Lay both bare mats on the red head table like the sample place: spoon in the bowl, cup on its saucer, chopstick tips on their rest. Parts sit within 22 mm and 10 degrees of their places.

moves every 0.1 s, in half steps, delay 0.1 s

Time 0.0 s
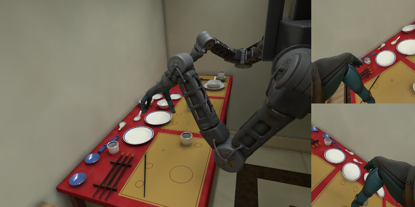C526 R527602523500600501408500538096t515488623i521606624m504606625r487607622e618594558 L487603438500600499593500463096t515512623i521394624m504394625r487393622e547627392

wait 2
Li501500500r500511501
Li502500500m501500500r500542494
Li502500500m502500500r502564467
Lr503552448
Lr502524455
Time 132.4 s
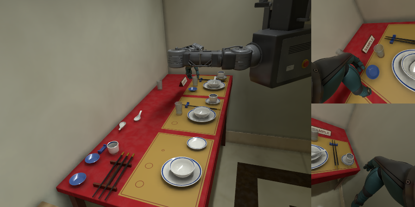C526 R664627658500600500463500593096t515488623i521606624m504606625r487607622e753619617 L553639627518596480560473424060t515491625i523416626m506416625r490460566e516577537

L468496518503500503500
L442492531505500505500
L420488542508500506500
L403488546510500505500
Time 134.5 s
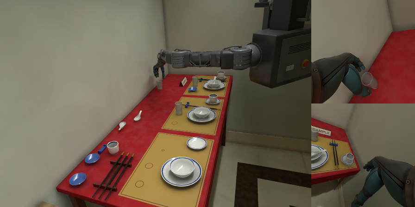C526 R664627658500600500463500593096t515488623i521606624m504606625r487607622e753619617 L489643659501600500562499422060t515491625i523416626m506416625r490460566e522583552

L486528508
L486550508
L490560507
L493556504
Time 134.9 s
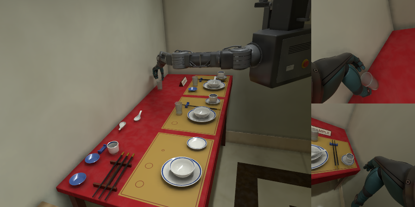C526 R664627658501600500463500593096t515488623i521606624m504606625r487607622e753619617 L487648660501600501562500422060t515491625i523416626m506416625r490460566e524585554

L496538501
L498516501
hold
L500500500
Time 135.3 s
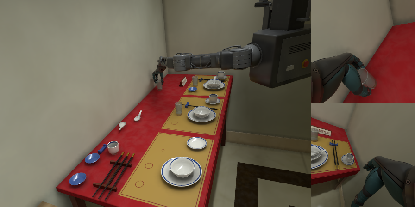C526 R664627658501600500463500593096t515488623i521606624m504606625r487607622e753619617 L486656661501600501562500422060t515491625i523416626m506416625r490460566e525589556

hold
hold
L500502500t500496500i500504500m500505500
hold
Lt500496500i500505500m500505500
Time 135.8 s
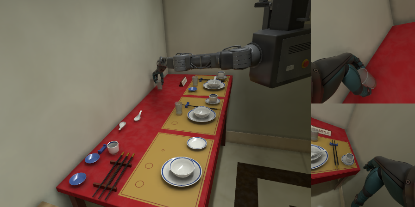C526 R664627658500600500463500593096t515488623i521606624m504606625r487607622e753619617 L486657661501600501562500422057t515489625i523418626m506418625r490460566e525589556

Lt500496500i500505500m500505500
Lt500496500i500505500m500505500
Lt500496500i500505500m500505500
Lt500496500i500505500m500505500
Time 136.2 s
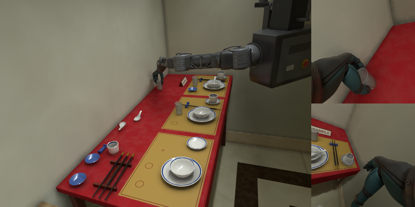C526 R664627658500600500463500593096t515488623i521606624m504606625r487607622e753619617 L486657661501600501562500422046t515484625i523424626m506424625r490460566e525589556

Lt500495500i500506500m500505500
Lt500500499i500506500m500502500
L500498500t500497499i500501499
L500484500t500491499i500502499m500502499r500500498
